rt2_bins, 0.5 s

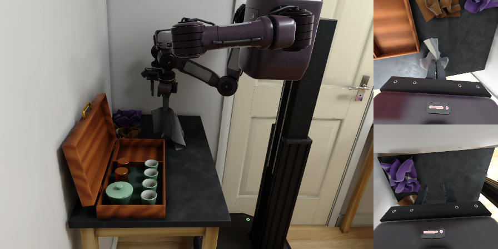R 455 -310 148, 0 0 -100, -100 -1 0, 40. L 421 -73 166, -1 -12 -99, -22 -97 12, 2. Base. Camera 454 1040 600, -10 -90 -41, -99 8 6

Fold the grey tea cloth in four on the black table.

0 128 128 128 128 128 128 163 114 145 158 129 119 69 255 128 128 128
